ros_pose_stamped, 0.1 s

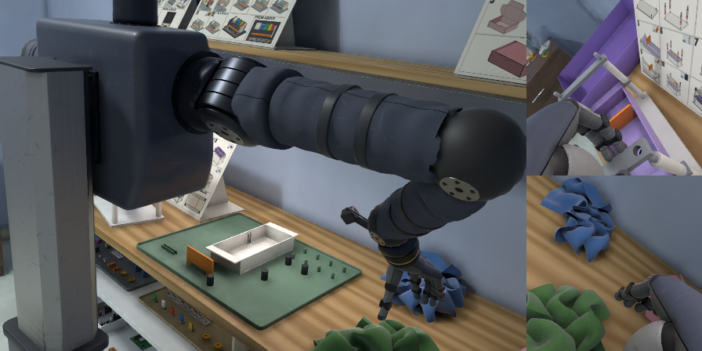R 359 -403 152, 0 0 -100, 98 -19 0, 96, tips 15 -12 123, 21 106 124, 4 106 125, -13 107 122, -28 104 102. L 447 475 248, -6 3 -100, -32 -95 -1, 15, tips 15 -32 124, 24 -62 125, 6 -62 125, -10 -43 56, -22 -42 50. Base. Camera -450 -694 653, 74 60 -31, 65 -76 8
right_pose: {position: {x: 0.3592, y: -0.4028, z: 0.1519}, orientation: {x: 0.773, y: 0.635, z: 0.001, w: 0.000}}
right_gripper: {position: 0.0960}
right_thumb: {thumb_x: 0.0150, thumb_y: -0.0120, thumb_z: 0.1231}
right_index: {index_x: 0.0211, index_y: 0.1056, index_z: 0.1242}
right_middle: {middle_x: 0.0040, middle_y: 0.1062, middle_z: 0.1253}
right_ring: {ring_x: -0.0125, ring_y: 0.1067, ring_z: 0.1216}
right_little: {little_x: -0.0281, little_y: 0.1044, little_z: 0.1022}
left_pose: {position: {x: 0.4473, y: 0.4752, z: 0.2477}, orientation: {x: -0.986, y: 0.161, z: 0.033, w: 0.012}}
left_gripper: {position: 0.0152}
left_thumb: {thumb_x: 0.0151, thumb_y: -0.0318, thumb_z: 0.1237}
left_index: {index_x: 0.0238, index_y: -0.0620, index_z: 0.1252}
left_middle: {middle_x: 0.0059, middle_y: -0.0619, middle_z: 0.1248}
left_ring: {ring_x: -0.0101, ring_y: -0.0430, ring_z: 0.0556}
left_little: {little_x: -0.0220, little_y: -0.0420, little_z: 0.0505}
base: {forward: 0.0000, left: 0.0000, turn_left: 0.000}

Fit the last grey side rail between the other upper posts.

right_pose: {position: {x: 0.3593, y: -0.4031, z: 0.1518}, orientation: {x: 0.773, y: 0.634, z: 0.001, w: 0.000}}
left_pose: {position: {x: 0.4475, y: 0.4752, z: 0.2456}, orientation: {x: -0.987, y: 0.159, z: 0.032, w: 0.011}}
left_gripper: {position: 0.0001}
left_thumb: {thumb_x: 0.0171, thumb_y: -0.0457, thumb_z: 0.1190}
left_index: {index_x: 0.0226, index_y: -0.0552, index_z: 0.1231}
left_middle: {middle_x: 0.0056, middle_y: -0.0545, middle_z: 0.1218}
left_ring: {ring_x: -0.0104, ring_y: -0.0424, ring_z: 0.0558}
left_little: {little_x: -0.0215, little_y: -0.0416, little_z: 0.0508}
base: {forward: 0.0000, left: 0.0001, turn_left: 0.000}
